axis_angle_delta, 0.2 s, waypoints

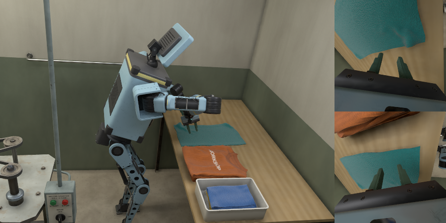R 373 -103 909, 34 1 -94, -94 -1 -34, 38. L 385 123 909, 44 -5 -90, -68 63 -37, 40. Base. Camera -275 -1764 1981, 23 85 -47, 97 -21 11

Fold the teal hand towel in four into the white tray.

right position: 1.2 0.1 0.4; rotation: -0.11 0.99 -0.02 1.2
left position: 1.1 0.0 0.4; rotation: 0.37 0.11 -0.92 8.6
base: 0.0 0.0 0.0
